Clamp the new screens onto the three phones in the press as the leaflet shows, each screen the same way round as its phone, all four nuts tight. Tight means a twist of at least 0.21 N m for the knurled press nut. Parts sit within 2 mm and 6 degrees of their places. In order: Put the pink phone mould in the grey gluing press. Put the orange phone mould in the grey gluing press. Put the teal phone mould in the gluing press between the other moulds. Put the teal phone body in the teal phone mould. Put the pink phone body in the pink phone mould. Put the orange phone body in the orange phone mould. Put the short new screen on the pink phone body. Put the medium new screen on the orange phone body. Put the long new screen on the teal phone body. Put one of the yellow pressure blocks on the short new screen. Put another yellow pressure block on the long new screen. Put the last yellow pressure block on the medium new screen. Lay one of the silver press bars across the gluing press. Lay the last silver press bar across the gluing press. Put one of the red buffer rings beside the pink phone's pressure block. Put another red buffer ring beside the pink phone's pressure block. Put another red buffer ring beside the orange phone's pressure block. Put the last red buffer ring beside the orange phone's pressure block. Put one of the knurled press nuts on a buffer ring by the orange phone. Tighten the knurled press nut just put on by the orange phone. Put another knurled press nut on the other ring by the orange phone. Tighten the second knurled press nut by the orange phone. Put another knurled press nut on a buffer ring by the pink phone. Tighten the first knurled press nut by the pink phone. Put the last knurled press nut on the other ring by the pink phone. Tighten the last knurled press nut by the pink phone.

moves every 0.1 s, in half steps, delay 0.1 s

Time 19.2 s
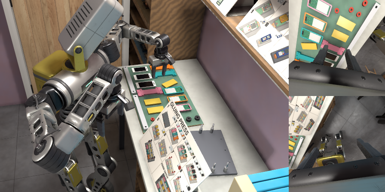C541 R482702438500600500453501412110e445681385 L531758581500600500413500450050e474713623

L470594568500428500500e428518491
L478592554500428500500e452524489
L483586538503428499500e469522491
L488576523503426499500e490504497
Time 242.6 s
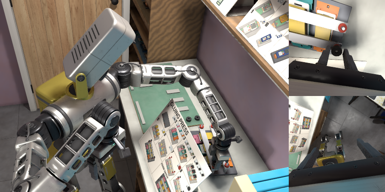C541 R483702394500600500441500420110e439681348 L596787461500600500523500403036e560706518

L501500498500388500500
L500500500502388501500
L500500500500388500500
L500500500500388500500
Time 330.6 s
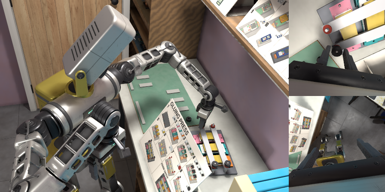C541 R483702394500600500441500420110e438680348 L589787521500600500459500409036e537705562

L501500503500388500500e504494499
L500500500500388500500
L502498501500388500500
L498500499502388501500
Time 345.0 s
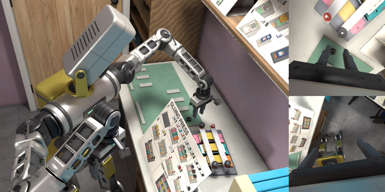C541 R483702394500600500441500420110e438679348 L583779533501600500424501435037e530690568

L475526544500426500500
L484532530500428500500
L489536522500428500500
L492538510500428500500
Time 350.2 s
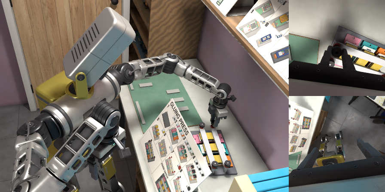C541 R483702394500600500441501420110e438680348 L604785523500600500525500403029e541717555

L500502500
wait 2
L500502500
L500506500
L500508500
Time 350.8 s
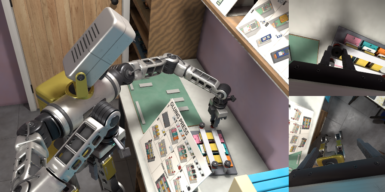C541 R483702394500600500441501420110e438680348 L604786523500600500525500403029e541717555

L500508500500508500505
L500506500500546500500
L500502500500588500500
L500500500500608500500
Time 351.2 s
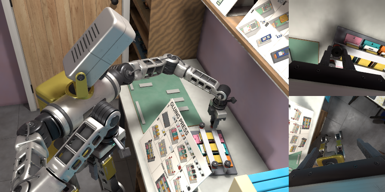C541 R483702394500600500441501420110e438680348 L604787523500600500511500401029e541718555

L500500500500610500500
L500500500500612500500
L500500500500612500500
L500500500500612500500
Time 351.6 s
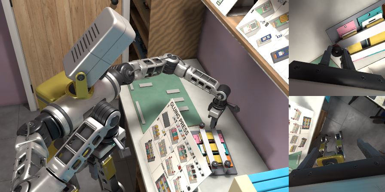C541 R483702394500600500441500420110e438680348 L604787523500600500436500423029e541717555

L500500500500612500500
L500500500500612500500
L500500500500612500500
L500500500500612500500
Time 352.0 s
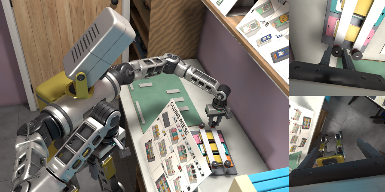C541 R483702394500600500441500420110e438680348 L604787523500600500400500496029e541717555

L500500500500612500500
L500500500500612500500
L500498500500612500500
L500498500500612500500
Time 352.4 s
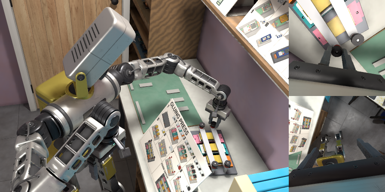C541 R483702394500600500441500420110e438680348 L604787523500600500430500571029e542716555

L500498500500612500500
L500498500500612500500
L500498500500598500510
L500498500500520500507
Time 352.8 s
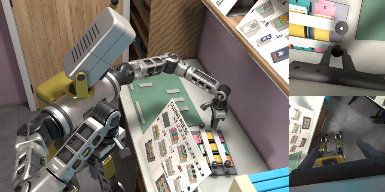C541 R483702394500600500441500420110e438680348 L604787523500600500505500600029e542716555

L498500499500436500500
L498502499500394500500
L500500500500388500500
L500500500500388500500
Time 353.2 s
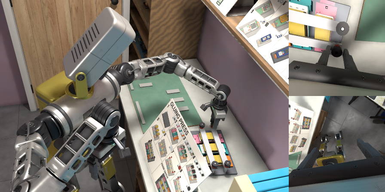C541 R483702394500600500441501420110e438680348 L604787523500600500481500598036e541716555

L500500500500388500500
L500500500500388500500
L500500500500386500500
L500500500500386500500
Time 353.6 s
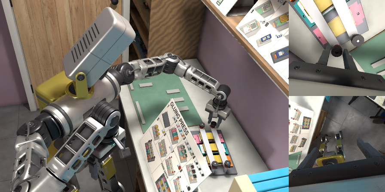C541 R483702394500600500441501420110e438680348 L604787523500600500414500552036e541717555

L500500500500388500500
L500500500500388500500
L500500500500388500500
L500500500500388500500
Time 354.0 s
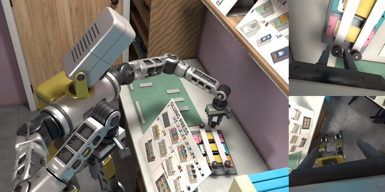C541 R483702394500600500441501420110e438680348 L604787523500600500404500471036e541717555

L500500500500388500500
L500500500500386500500
L500500500500386500500
L500500500500388500500
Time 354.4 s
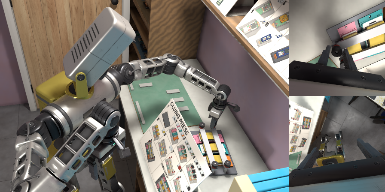C541 R483702394500600500441501420110e438680348 L604787523500600500458500409036e541717555

L500502500500388500500
L500502500500388500500
L500500500500388500500
L500498500500388500500
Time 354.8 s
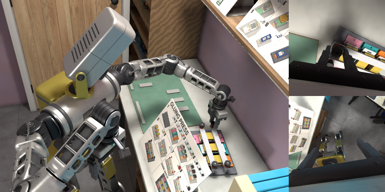C541 R483702394500600500441501420110e438680348 L604787523500600500539500408036e541718555

L500500500500388500500e502494501
L500500500500388500500
L500498500500394500500
L500500500500432500500
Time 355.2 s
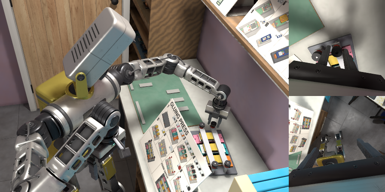C541 R483703394500600500441500420110e438681348 L604787523500600500594500467036e541717555

hold
hold
hold
L498500499499546502489
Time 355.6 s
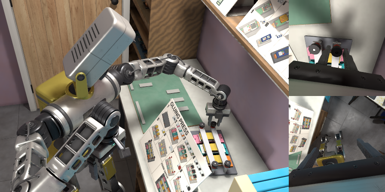C541 R483702394500600500441501420110e438680348 L604787523500600500600500496036e541717555

L498500499499592502500
L500500500500612500500
L500500500500614500500
L500500500500614500500
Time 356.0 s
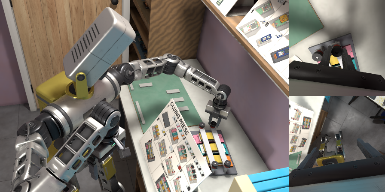C541 R483702394500600500441500420110e438680348 L604787523500600500584500446029e541717555

L500500500500612500495
L500500500500612500500
L500500500500612500500
L500500500500612500500
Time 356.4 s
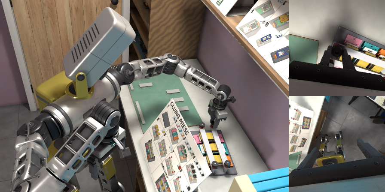C541 R483702394500600500441500420110e438680348 L604787523500600500516500401029e542717555

L500500500500614500500
L500500500500614500500
L500500500500612500500
L500500500500612500500
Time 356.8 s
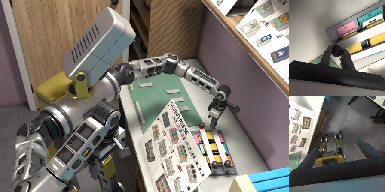C541 R483702394500600500441500420110e438680348 L604787523500600500437500422029e542717555

L500500500500612500500
L500500500500612500500
L500498500500614500500
L500498500500614500500
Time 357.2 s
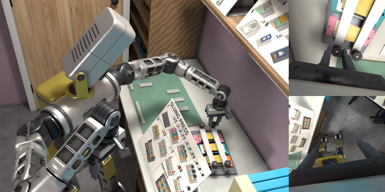C541 R483702394500600500441501420110e438680348 L604787523500600500400500494029e542716555

L500498500499612502500
L500498500500612500500
L500498500500612500500
L500498500500614500500
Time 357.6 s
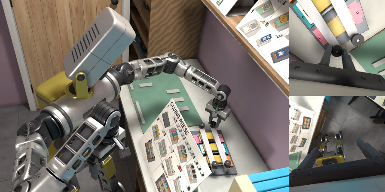C541 R483702394500600500441500420110e438680348 L604787523500600500429500571029e542716555

L500498500500614500500
L500498500500612500500
L500498500500596500510
L500498500500520500507
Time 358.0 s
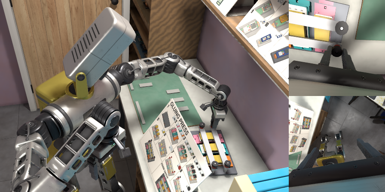C541 R483702394500600500441500420110e438680348 L604787523500600500505500600029e542716555

L500498500500436500500
L498502499500396500500
L498502499500388500500
L500500500500388500500
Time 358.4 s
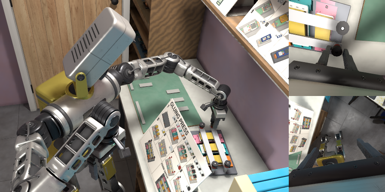C541 R483702394500600500441501420110e438680348 L604787523501600500481500598036e542716555

L500500500499388502500
L500502500499388502500
L500500500500386500500
L499500502501386498500
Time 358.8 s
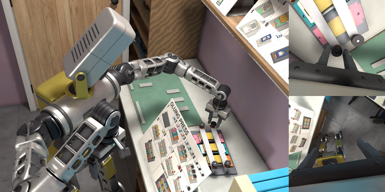C541 R483702394500600500441500420110e438680348 L604787523500600500414500552036e542716555

L499500502501388498500
L500500500500388500500
L501500498500388500500
L500500500500388500500
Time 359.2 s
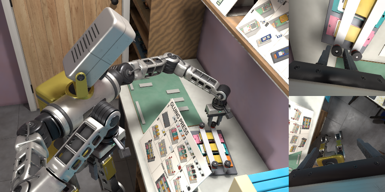C541 R483702394500600500441501420110e438680348 L604787523500600500404500471036e541717555

L500500500500388500500
L500500500500386500500
L500500500500386500500
L500500500500388500500
